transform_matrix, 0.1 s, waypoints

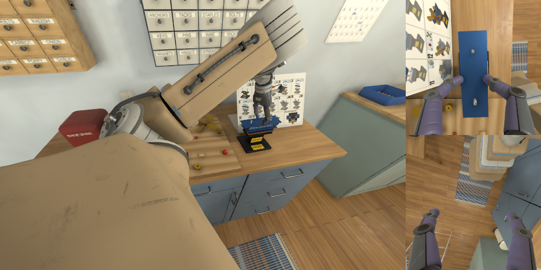R 295 -182 255, 0 0 -100, 0 100 0, 126, tips 0 -74 146, 0 74 147. L 508 425 159, 24 -5 -97, -21 -98 0, 37, tips 0 27 146, 0 -27 146. Base. Head 65 42. Camera 55 76 520, 31 67 -67, 91 -42 0
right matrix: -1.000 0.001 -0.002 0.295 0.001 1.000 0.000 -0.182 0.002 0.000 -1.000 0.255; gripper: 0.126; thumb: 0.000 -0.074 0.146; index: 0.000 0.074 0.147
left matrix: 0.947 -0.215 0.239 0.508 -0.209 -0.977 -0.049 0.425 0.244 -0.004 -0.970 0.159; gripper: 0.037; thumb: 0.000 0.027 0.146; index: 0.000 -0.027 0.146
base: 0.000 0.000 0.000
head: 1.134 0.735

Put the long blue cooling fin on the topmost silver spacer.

left matrix: 0.945 -0.207 0.251 0.508 -0.201 -0.978 -0.051 0.426 0.256 -0.003 -0.967 0.144; gripper: 0.023; thumb: 0.000 0.012 0.141; index: 0.000 -0.005 0.138
base: 0.000 0.000 -0.001
head: 1.126 0.736
